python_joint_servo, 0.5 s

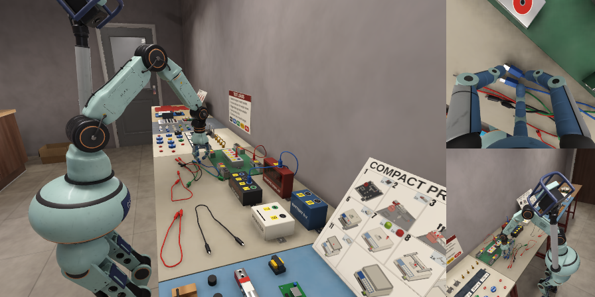R joints -28 35 102 4 35 106, 427 267 39, -1 10 -99, 16 -98 -10, 32, tips 0 -37 147, 15 8 147, -15 9 147. Torso joints 287. Base. Camera 236 -915 499, 25 91 -33, 96 -27 -1
arm.servo_j([-0.494, 0.603, 1.783, 0.062, 0.607, 1.853])
arm.gripper.move(0.032)
arm.move_thumb(0.000, -0.037, 0.147)
arm.move_index(0.015, 0.008, 0.147)
arm.move_middle(-0.015, 0.009, 0.147)
torso.move(0.287)
base.move(0.000, 0.000, 0.000)

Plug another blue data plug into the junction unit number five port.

arm.servo_j([-0.495, 0.649, 1.784, 0.065, 0.557, 1.870])
arm.move_thumb(0.000, -0.038, 0.147)
arm.move_middle(-0.015, 0.008, 0.147)
